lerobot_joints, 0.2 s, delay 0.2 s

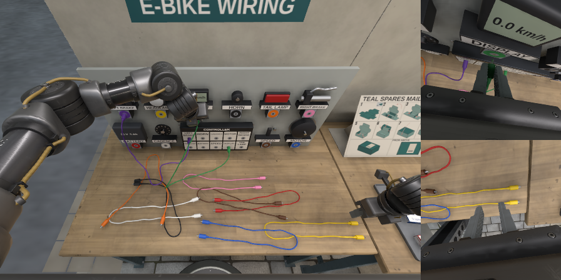R joints 8 77 -30 118 -70 -24 -68, 324 -490 954, 10 1 -99, 10 -99 0, 28. L joints 78 14 -85 86 -68 -39 -27, 649 50 1068, 53 -14 -83, 0 -99 17, 13. Torso joints 905. Base. Head 0 52. Camera 126 -1 1595, 62 0 -78, 0 -100 0
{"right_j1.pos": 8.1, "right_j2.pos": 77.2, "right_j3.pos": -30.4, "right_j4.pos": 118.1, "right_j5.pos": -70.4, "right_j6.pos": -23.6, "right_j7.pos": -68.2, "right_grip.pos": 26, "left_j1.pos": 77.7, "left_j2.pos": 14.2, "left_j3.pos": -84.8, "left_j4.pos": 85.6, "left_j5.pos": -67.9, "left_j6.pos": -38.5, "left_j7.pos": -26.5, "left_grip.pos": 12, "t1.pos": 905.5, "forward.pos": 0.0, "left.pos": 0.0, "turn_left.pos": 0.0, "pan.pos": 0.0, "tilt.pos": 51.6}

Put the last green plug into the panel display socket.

{"right_j1.pos": 8.1, "right_j2.pos": 77.2, "right_j3.pos": -30.4, "right_j4.pos": 118.0, "right_j5.pos": -70.4, "right_j6.pos": -23.5, "right_j7.pos": -68.3, "right_grip.pos": 26, "left_j1.pos": 77.8, "left_j2.pos": 13.8, "left_j3.pos": -84.8, "left_j4.pos": 84.3, "left_j5.pos": -67.6, "left_j6.pos": -38.1, "left_j7.pos": -27.2, "left_grip.pos": 0, "t1.pos": 905.4, "forward.pos": 0.1, "left.pos": 0.0, "turn_left.pos": 0.0, "pan.pos": -0.1, "tilt.pos": 51.6}
